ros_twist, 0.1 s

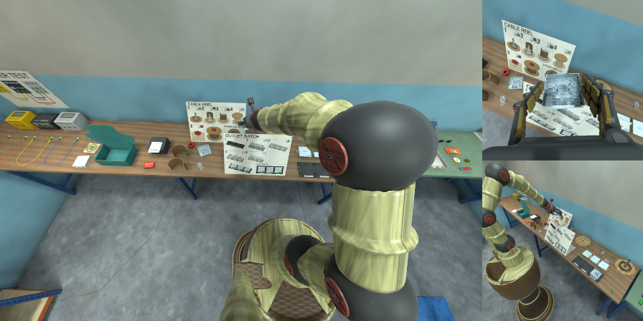R 657 172 1248, 69 16 -71, 36 -92 14, 85. Base. Camera 44 195 1878, 50 1 -87, 3 -100 0

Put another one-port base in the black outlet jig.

twist: {linear: {x: -0.046, y: -0.276, z: 0.000}, angular: {x: 0.10, y: 0.17, z: -0.06}}
gripper: {position: 0.076}
cmd_vel: {linear: {x: 0.000, y: 0.000}, angular: {z: 0.00}}
